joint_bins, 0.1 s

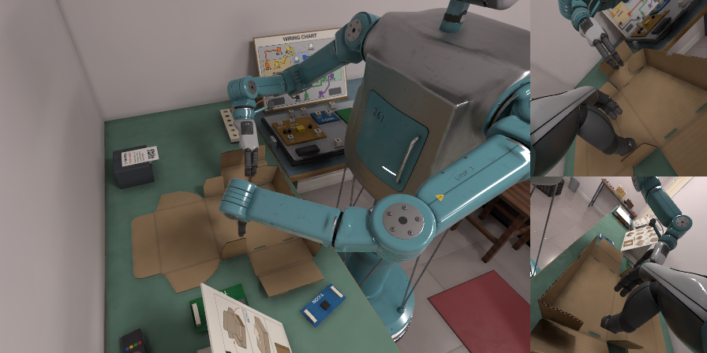R joints 24 44 -21 112 75 -75 -42, 419 -206 123, 5 5 -100, 28 96 7, 52, tips 15 13 125, 21 80 125, 4 80 126. L joints 72 10 -77 59 96 -60 -56, 520 -29 102, 1 -1 -100, 8 100 -1, 52, tips 15 -16 125, 21 -83 126, 4 -82 126. Torso joints 330. Base. Camera 662 467 728, -29 -68 -67, -92 39 1

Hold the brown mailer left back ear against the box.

128 123 123 127 119 130 133 140 128 128 128 128 128 128 128 128 128 129 128 130 121 130 125 123 91 128 126 128 128 131 128 128 131 128 128 128 128 128
